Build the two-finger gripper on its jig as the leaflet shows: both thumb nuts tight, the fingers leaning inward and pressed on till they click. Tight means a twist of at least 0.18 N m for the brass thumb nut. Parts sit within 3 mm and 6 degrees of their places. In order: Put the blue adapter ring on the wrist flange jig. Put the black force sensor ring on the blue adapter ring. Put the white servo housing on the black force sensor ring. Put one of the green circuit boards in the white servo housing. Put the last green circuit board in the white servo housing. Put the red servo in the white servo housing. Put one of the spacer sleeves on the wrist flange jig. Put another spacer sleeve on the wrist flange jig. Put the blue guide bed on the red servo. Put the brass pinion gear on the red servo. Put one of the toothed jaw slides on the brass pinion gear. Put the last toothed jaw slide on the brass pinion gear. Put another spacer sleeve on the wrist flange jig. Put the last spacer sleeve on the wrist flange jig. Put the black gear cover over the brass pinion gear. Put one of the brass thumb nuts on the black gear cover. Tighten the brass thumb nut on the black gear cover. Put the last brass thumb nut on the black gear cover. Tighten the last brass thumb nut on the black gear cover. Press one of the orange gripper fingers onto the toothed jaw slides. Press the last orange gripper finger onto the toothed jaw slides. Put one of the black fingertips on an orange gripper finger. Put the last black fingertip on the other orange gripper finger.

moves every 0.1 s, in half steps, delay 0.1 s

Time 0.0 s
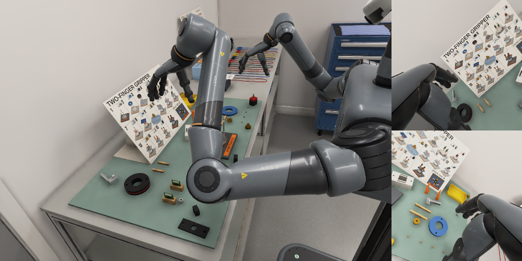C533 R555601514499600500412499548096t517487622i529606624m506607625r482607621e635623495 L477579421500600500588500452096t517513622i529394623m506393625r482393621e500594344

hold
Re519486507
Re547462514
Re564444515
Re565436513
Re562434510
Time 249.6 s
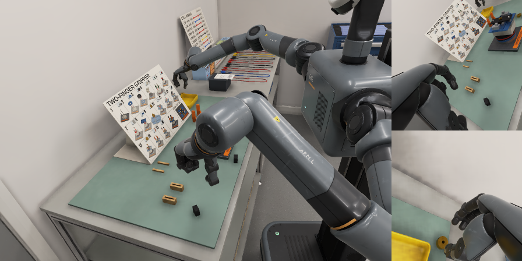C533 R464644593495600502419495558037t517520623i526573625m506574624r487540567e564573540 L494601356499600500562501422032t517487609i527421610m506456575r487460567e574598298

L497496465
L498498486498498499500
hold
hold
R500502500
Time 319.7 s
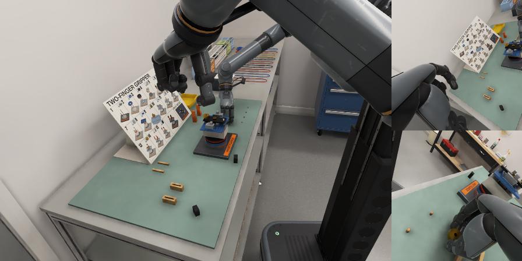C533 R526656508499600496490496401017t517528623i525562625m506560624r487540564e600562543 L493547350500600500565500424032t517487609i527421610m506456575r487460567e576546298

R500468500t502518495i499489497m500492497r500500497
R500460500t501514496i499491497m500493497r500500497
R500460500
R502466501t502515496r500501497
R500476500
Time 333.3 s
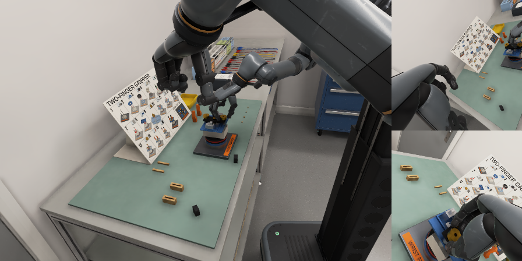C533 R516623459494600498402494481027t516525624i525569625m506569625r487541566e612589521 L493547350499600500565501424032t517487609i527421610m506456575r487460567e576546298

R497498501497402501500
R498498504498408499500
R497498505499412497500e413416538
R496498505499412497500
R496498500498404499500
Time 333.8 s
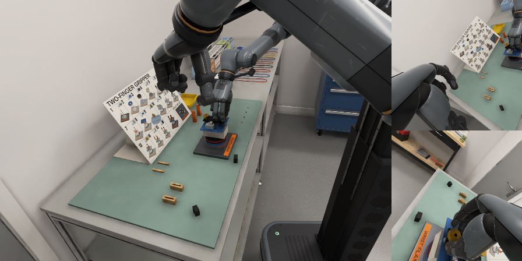C533 R516623459499600495463495407028t517525624i525569625m506569625r487541566e588560542 L493547350499600500565500424032t517487609i527421610m506456575r487460567e576546298

R496496498498396499500
R499496497497392496500
R499496497499392497500
R500498496501390498500
R500498496501390498500
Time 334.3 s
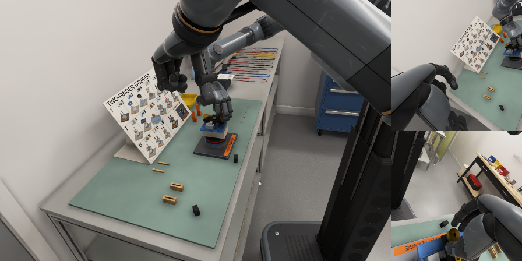C533 R516622459504600495556494418028t517525624i525569625m506569625r487541566e564562530 L493547350499600500565500424032t517487609i527421610m506456575r487460567e576546298

R499500497501406498500
R498502499501430498500t500501500i500499500m500499500
R500502500503458499500t500505500i500495500m500495500
R502502501502482501500m500495500
Rt500505500i500495500m500495500
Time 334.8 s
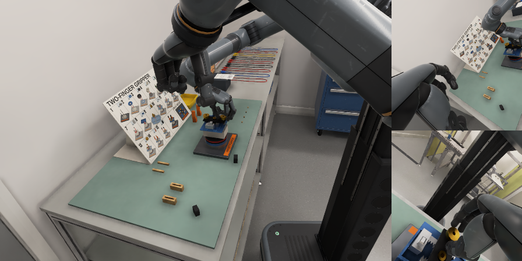C533 R515623459507600500595494469022t517527624i525566625m506566625r487541566e552563520 L493547349500600500565500424032t517487609i527421610m506456575r487460567e576546298

Rt500499500i500499500m500495500
R500500500m500495500
Rm500495500
Rt501503499i500498499m500499499
Rt501509498i500496499m500498498r500500499
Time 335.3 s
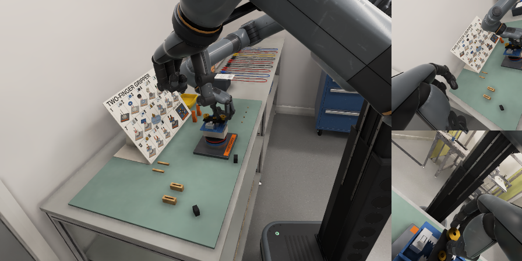C533 R516623459506600500595494470019t516526624i525564625m506560625r487541566e552563520 L493547349499600500565501424032t517487609i527421610m506456575r487460567e576546298

Rt501513497i500494498m500496497r500500497
Rm500495498
R500498500500518500500r500500497
R500498500500540500500r500500497
R502500501500568500500i499494499r500500497
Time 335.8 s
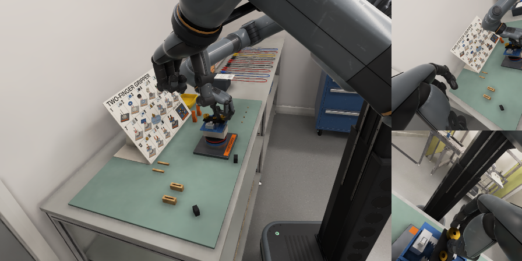C533 R515623459506600499590494456016t516529623i525564624m506560624r487541562e555563522 L493547349500600500565501424032t517487609i527421610m506456575r487460567e576546298

R502500501500592500500r500500497
R502500501498604499500t502511497r500500497
R504500502497608501500t502513497i499493498m500495498e590488561
R504500502499610502500t503515496i499492498m500494498r500501498
R504502502500608500500m500493497
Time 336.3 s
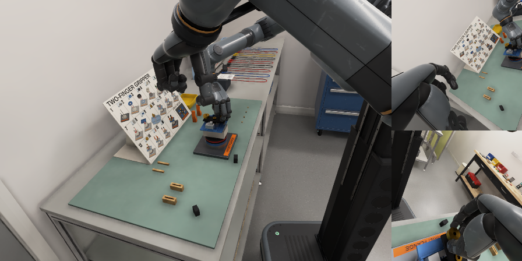C533 R515623459503600495526494404016t515529623i525563625m506560624r487541558e571562535 L493547350500600500565500424032t517487609i527421610m506456575r487460567e576546298

R504502502499602502500t503515496r500501499
R504502500499592502500r500501499
R505500498497586501500i499492497r500501499
R504500495497586501500e582566477
R504500495499586502500
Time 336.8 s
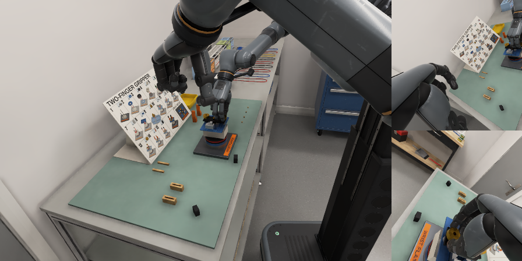C533 R515623460498600494434494425016t515529623i525563624m506559624r486543556e597566541 L493547350500600500565500424032t517487609i527421610m506456575r487460567e576546298

R504500495501594503500
R503500495502604501500
R503500495502608501500
R503500495502608501500
R501500494502610501500e496576367
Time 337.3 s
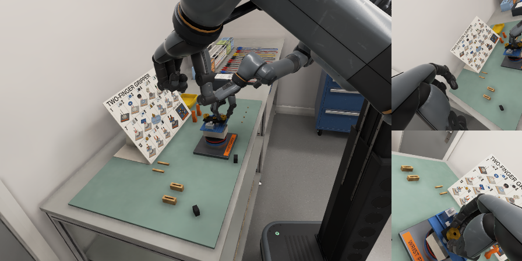C533 R516623460493600498401494511016t515529623i525563624m506559624r486543556e613594513 L493547350500600500565500424032t517487609i527421610m506456575r487460567e576546298

R501500494502608501500t504514496i499493498m500495498
R501498494502592501500t502507498i500497499m500498499
R499498493503570499500t500499500i500501500m500501500
R498498495503542499500i500501500
R498498495500516500500t500498500i500501500m500501500
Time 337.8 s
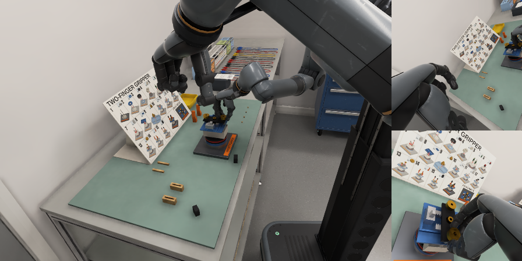C533 R516623459494600504434493575020t514527623i525564625m506562625r486543556e607603487 L493547350500600500565500424032t517487609i527421610m506456575r487460567e576546298

R499500497500504500500t501498500i500502500m500501500
R501500498t501497500i500504500m500503499
Rt501497500i500502500
Rt500499500i500501500
R500498500500482500500m500503500r500499502e503496526
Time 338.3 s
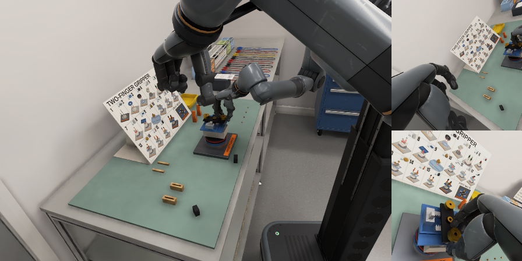C533 R516623459494600504436493576026t515524623i525567625m506565624r486543556e607603486 L493547350499600500565500424032t517487609i527421610m506456575r487460567e576546298

R500494500500460500500t501501500i500501500r500498506
R501496503500432500500m500502500
R501498503500408500500r500499506e532462613
R500500504500396500500r500500504
R501500503498390499500r500500503
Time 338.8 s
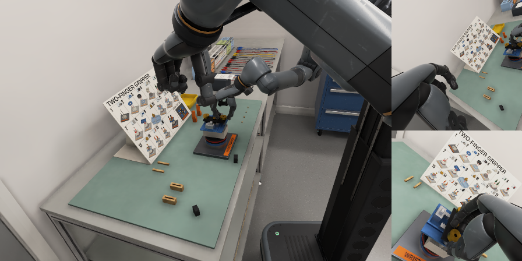C533 R516623459493600500402493518027t516524623i525568625m506568624r487540564e612596510 L493547350499600500565501424032t517487609i527421610m506456575r487460567e576546298

R500498500498390499500r500500502e487412632
R498498499497392501500
R497498501497398501500m500501501
R497498501498406499500
R496498503498412499500
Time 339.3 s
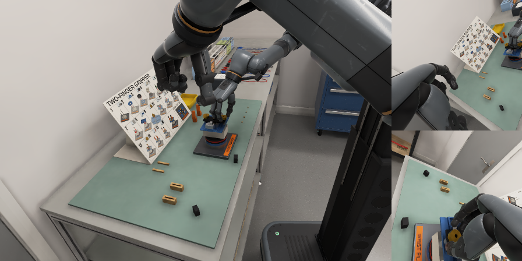C533 R516623459496600495425494435028t516524623i525568625m506568625r487540566e604575536 L493547350499600500565501424032t517487609i527421610m506456575r487460567e576546298

R496498505498414499500e416420531
R496498505498416499500
R497496501498408499500
R498496499499398497500
R497496496499392497500
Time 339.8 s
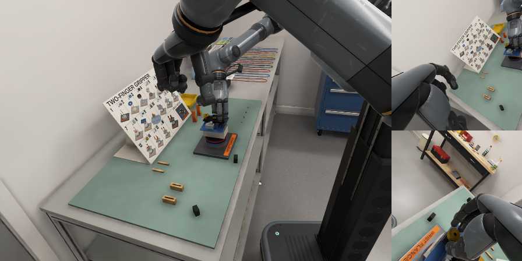C533 R516622459502600494508494401028t516524623i525568625m506569625r487540566e577558540 L493547350499600500565500424032t517487609i527421610m506456575r487460567e576546298

R497496496499390497500
R499498497501390498500
R499498497501390498500
R499500497501406498500
R501502498503428499500t500501500i500499500m500498500
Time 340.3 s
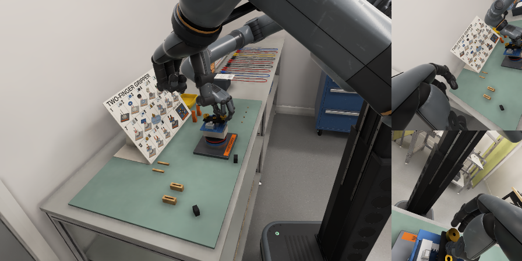C533 R515622459506600498587493452028t516524623i525568625m506569625r487540566e555562524 L493547349500600500565500424032t517487609i527421610m506456575r487460567e576546298

R501504498503456499500t500505500i500495500m500494500
R500502500
Rt500505500i500495500m500494500
R501500503500500500500t500499500i500501500m500494500
Ri500501500m500494500
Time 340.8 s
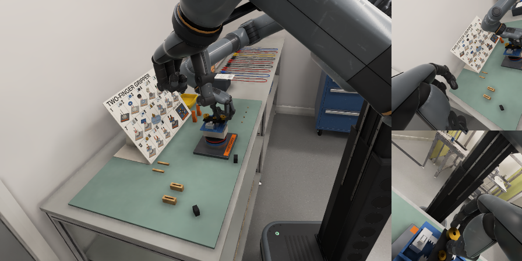C533 R516623459507600500595493470020t516527624i525565625m506561625r487540566e552562520 L493547350499600500565500424032t517487609i527421610m506456575r487460567e576546298

R500500500t501503499i500497499m500499499
Rt501510498i500494499m500498498r500500499
Rt501511498m500497498r500500497
R500500500500516500500
R502500501500540500500t501511497i500494498m500495498r500500497
R502500501499568502500t502511497i499493498r500500497
